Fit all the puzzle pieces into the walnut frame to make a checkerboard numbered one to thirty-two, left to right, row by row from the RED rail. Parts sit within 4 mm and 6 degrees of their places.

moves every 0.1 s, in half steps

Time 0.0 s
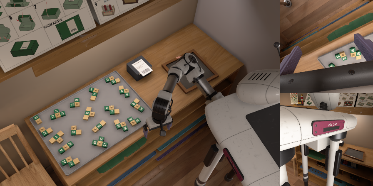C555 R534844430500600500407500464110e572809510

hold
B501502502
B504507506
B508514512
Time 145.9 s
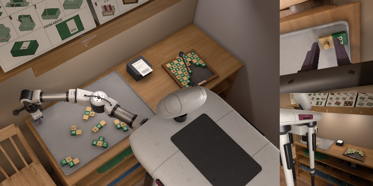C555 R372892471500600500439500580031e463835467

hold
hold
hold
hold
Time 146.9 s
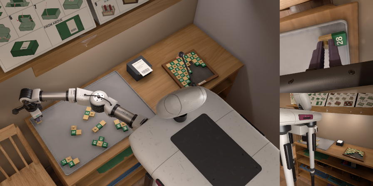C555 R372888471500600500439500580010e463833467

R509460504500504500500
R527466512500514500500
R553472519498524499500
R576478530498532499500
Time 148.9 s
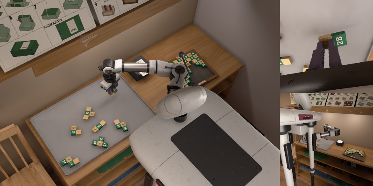C555 R475878513499600500565500576010e566821502

R616498545499540497500
R616498545501540498500e590504457
R614498545500542500500
R613498546500542500500
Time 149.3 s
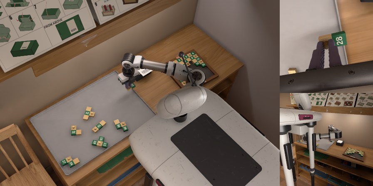C555 R500877524499600500585500553010e586822493

R613498546501542498500
R615496547501542498500
R616498545500540500500
R614500545500540500500
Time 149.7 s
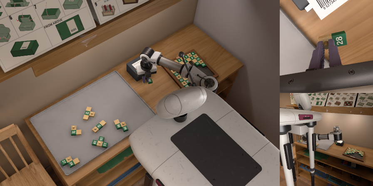C555 R525877534499600500597500524010e600822482

R614500545500542500500
R613500546501542498500
R613502546501540498500
R614504545501540498500
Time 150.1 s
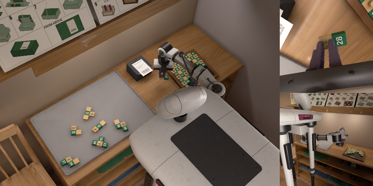C555 R550877544500600500600500493010e608822474

R616504545500542500500
R615502547500542500500e512512488
R613502546501542498500
R614504545501542498500
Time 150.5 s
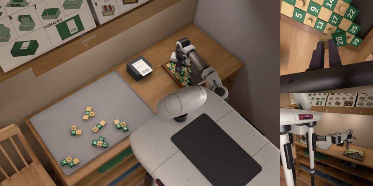C555 R575878555499600500592501462010e611824471

R616504545501540498500
R613506546501540498500
R610508547501542498500
R605508545501542498500
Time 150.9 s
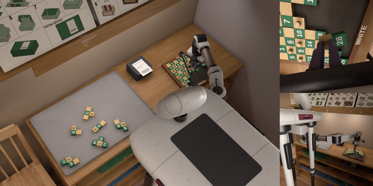C555 R597879563500600500579500438010e608825474

R596508541501540498500
R579510533501534498500
R560512527501528498500
R539514520501520498500
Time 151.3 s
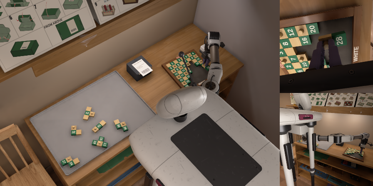C555 R616881571499600500558500419010e601828483

R521514512501512498500
R506510505
R502502501
hold
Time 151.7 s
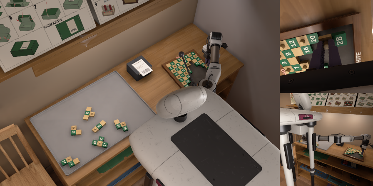C555 R620883573500600500552500414010e599829485

hold
R498512505
R499524508
R498526504
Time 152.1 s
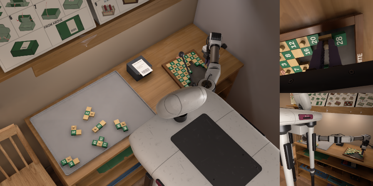C555 R620886574500600500552500414010e598831486

R499520502501502498500
R502516501
R501516503500500500500
R501516503
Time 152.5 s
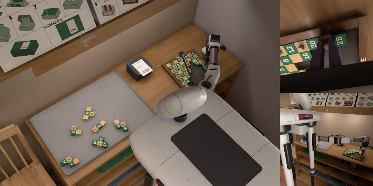C555 R621890574501600500551500414010e598833486

R501514503
hold
hold
hold
hold
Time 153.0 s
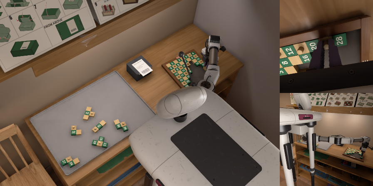C555 R620891575500600500551500414010e598834486

R502500501500500500520
hold
hold
hold
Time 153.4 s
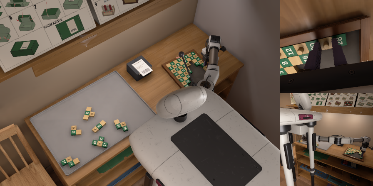C555 R621891575500600500551500414030e597834487

R500500500
hold
hold
hold
R498486499
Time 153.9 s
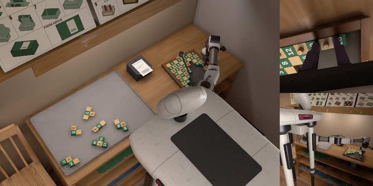C555 R621891574501600500551500414030e598834487

R496472498500498500500
R483466490500492500500
R465466480500484500500
R444472468500476500500
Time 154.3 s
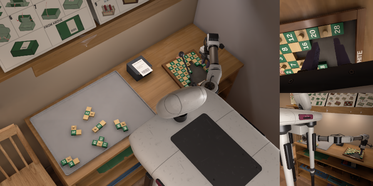C555 R615884571501600500558500419030e602830482

R425480457500470500500
R411490449499466502500
R404498446499464502500
R402500445499466502500
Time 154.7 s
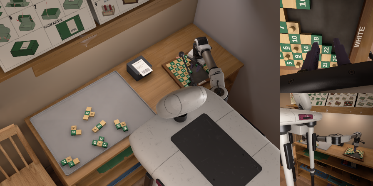C555 R596882560501600501577500436030e611826471

R402500445499466502500
R402500445499464502500
R402500445499466502500e509500484
R401500447499466502500e506506492
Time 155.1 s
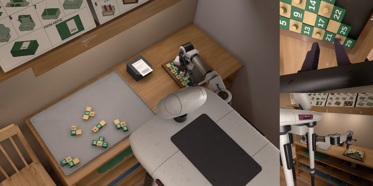C555 R575882548501600501591500458030e614824465

R401500447497466501500
R402500445497466501500
R400502444499466502500
R402500445499464502500
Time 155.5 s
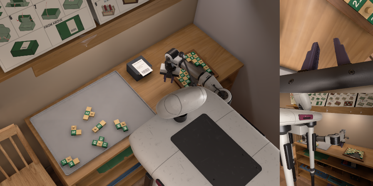C555 R557882538501600501598500479030e614824466

R401500447499464502500
R401500447499466502500
R404500446497466501500
R404500446498466499500
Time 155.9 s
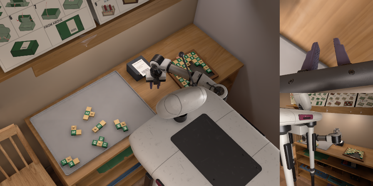C555 R533882524500600500600500509030e610823472

R402500445500466500500
R402500445499466502500
R403500448499466502500e450504552
R403500448499466502500e445506554
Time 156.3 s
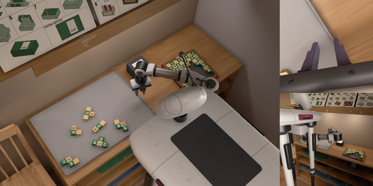C555 R512882512500600501594500534030e600822482

R404500446500466500500e435502556
R404500446500466500500e429500556
R404500446499466502500e417496553
R404500446497466501500e412496550
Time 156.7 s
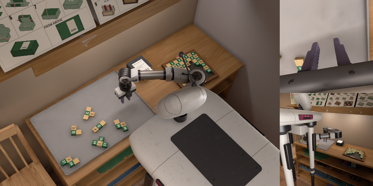C555 R493882501500600500584500554030e584822494

R404500446500466500500e406498548
R403500448500466500500
R403500448499466502500
R404500446499466502500
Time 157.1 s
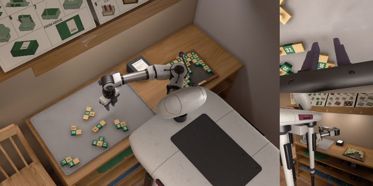C555 R470882488500600500565500576030e562821503

R404500446500466500500
R403500448500466500500
R403500448499466502500
R404500446499466502500
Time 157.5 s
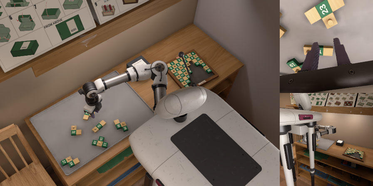C555 R449882476500600500543500590030e537821507

R404500446500466500500
R408502450502466501500
R418504454501468503500
R431508463499472502500
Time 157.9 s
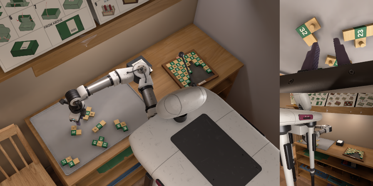C555 R430883465500600500519500598030e515822504

R447514472499476502500
R467516481499484502500
R483514490500490500500
R493508497
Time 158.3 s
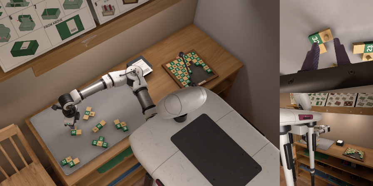C555 R423886461501600500508500600030e506824501

hold
hold
hold
R496512500
R492524503
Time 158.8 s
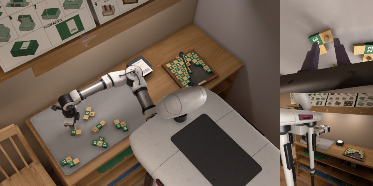C555 R423887461500600500508500600030e505825501

R495530502
R500524500
R502514501
hold
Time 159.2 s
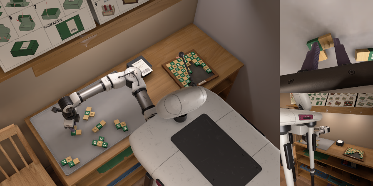C555 R422892461500600500508500600030e504827501

hold
R500500500499500502470
Re502506501
R500500500500500500500
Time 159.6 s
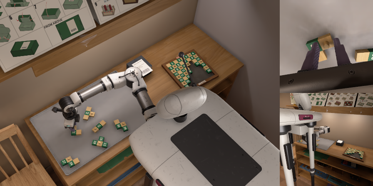C555 R422892461500600500508500600030e505828501

hold
hold
hold
hold
hold
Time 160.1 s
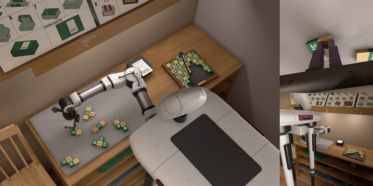C555 R422892461500600500508500600011e505828501

R500486500
R500470500
R502458501
R507456503
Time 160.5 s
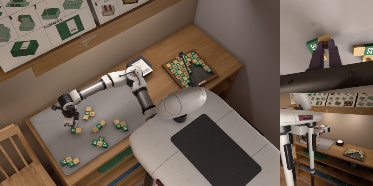C555 R422886461500600500508500600011e505825501

R525462513500498500500
R544470524500496500500
R566482534500494500500
R582492541500494500500
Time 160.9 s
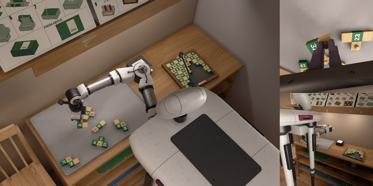C555 R434880467499600500505500600011e515822504

R592496548498494499500e602506522
R598498551499492497500e611508517
R600500551501492498500e612510509
R602502550501494498500
